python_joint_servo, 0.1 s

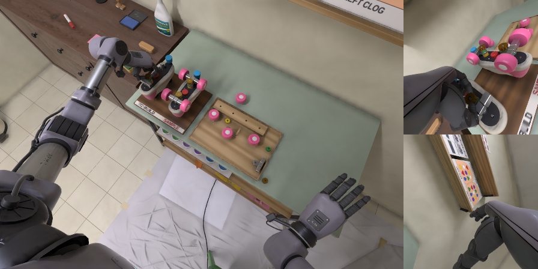R joints -26 0 136 123 21 -151, 443 -255 299, 75 -49 -44, 58 16 80, 96, tips 15 -12 123, 26 105 124, 5 106 125, -16 106 122, -40 102 103. L joints 22 40 71 61 -69 -44, 538 520 156, -1 0 -100, -88 48 1, 10, tips 16 -28 108, 22 -61 109, 5 -45 63, -12 -42 56, -28 -40 51. Torso joints 602. Base. Head 33 69. Camera 207 30 869, 30 20 -93, 54 -84 0
right.servo_j([-0.462, 0.006, 2.373, 2.152, 0.364, -2.634])
right.gripper.move(0.096)
right.move_thumb(0.015, -0.012, 0.123)
right.move_index(0.026, 0.105, 0.124)
right.move_middle(0.005, 0.106, 0.125)
right.move_ring(-0.016, 0.106, 0.122)
right.move_little(-0.040, 0.102, 0.103)
left.servo_j([0.376, 0.691, 1.233, 1.071, -1.202, -0.773])
left.gripper.move(0.010)
left.move_thumb(0.016, -0.028, 0.108)
left.move_index(0.022, -0.061, 0.109)
left.move_middle(0.005, -0.045, 0.063)
left.move_ring(-0.012, -0.042, 0.056)
left.move_little(-0.028, -0.040, 0.051)
torso.move(0.602)
base.move(0.000, 0.000, 0.000)
head.move(0.575, 1.201)

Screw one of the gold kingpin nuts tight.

right.servo_j([-0.461, 0.007, 2.374, 2.154, 0.366, -2.635])
left.servo_j([0.565, 0.665, 0.974, 1.155, -1.407, -1.223])
left.gripper.move(0.000)
left.move_thumb(0.016, -0.034, 0.106)
left.move_index(0.022, -0.055, 0.106)
left.move_little(-0.027, -0.039, 0.052)
head.move(0.572, 1.200)
